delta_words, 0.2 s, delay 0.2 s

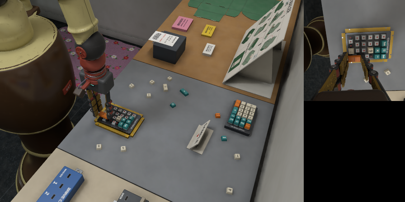R -166 718 606, -1 100 0, 90 1 -44, 34. Base. Camera 779, 0 74 67, 100 0 0

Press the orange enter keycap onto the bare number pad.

R right 1 down 1 near 1 close 5 B500500500
